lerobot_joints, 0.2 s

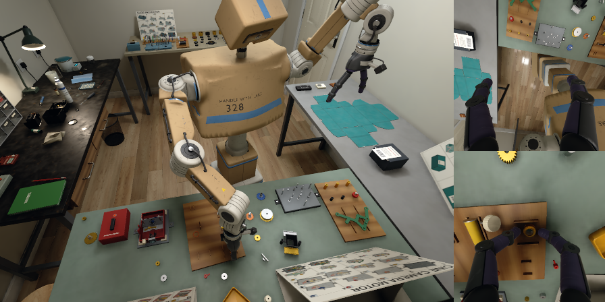R joints 78 13 -108 47 -67 5 142, 476 -245 29, -1 0 -100, 97 -26 0, 30, tips 0 -24 146, 0 23 147. L joints 165 28 -129 106 -84 61 -123, 299 283 478, 0 0 -100, 0 -100 0, 126, tips 0 75 146, 0 -74 147. Torso joints 587. Base. Camera 760 -382 888, -65 28 -71, 40 92 -1
{"right_j1.pos": 78.3, "right_j2.pos": 13.3, "right_j3.pos": -107.6, "right_j4.pos": 47.2, "right_j5.pos": -67.2, "right_j6.pos": 4.6, "right_j7.pos": 141.6, "right_grip.pos": 24, "right_thumb_x.pos": 0.0, "right_thumb_y.pos": -23.5, "right_thumb_z.pos": 146.1, "right_index_x.pos": 0.0, "right_index_y.pos": 22.9, "right_index_z.pos": 146.8, "left_j1.pos": 165.2, "left_j2.pos": 28.1, "left_j3.pos": -128.9, "left_j4.pos": 105.7, "left_j5.pos": -84.2, "left_j6.pos": 60.5, "left_j7.pos": -122.8, "left_grip.pos": 100, "left_thumb_x.pos": 0.0, "left_thumb_y.pos": 74.6, "left_thumb_z.pos": 146.0, "left_index_x.pos": 0.0, "left_index_y.pos": -74.1, "left_index_z.pos": 146.5, "t1.pos": 587.2, "forward.pos": 0.0, "left.pos": 0.0, "turn_left.pos": 0.0}

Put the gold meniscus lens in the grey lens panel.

{"right_j1.pos": 78.2, "right_j2.pos": 13.3, "right_j3.pos": -107.6, "right_j4.pos": 47.1, "right_j5.pos": -67.0, "right_j6.pos": 4.5, "right_j7.pos": 141.5, "right_grip.pos": 24, "right_thumb_x.pos": 0.0, "right_thumb_y.pos": -23.5, "right_thumb_z.pos": 146.2, "right_index_x.pos": 0.0, "right_index_y.pos": 22.7, "right_index_z.pos": 146.8, "left_j1.pos": 165.2, "left_j2.pos": 28.1, "left_j3.pos": -128.9, "left_j4.pos": 105.7, "left_j5.pos": -84.2, "left_j6.pos": 60.5, "left_j7.pos": -122.8, "left_grip.pos": 100, "left_thumb_x.pos": 0.0, "left_thumb_y.pos": 74.6, "left_thumb_z.pos": 146.0, "left_index_x.pos": 0.0, "left_index_y.pos": -74.1, "left_index_z.pos": 146.5, "t1.pos": 587.2, "forward.pos": -0.1, "left.pos": -0.1, "turn_left.pos": 0.0}
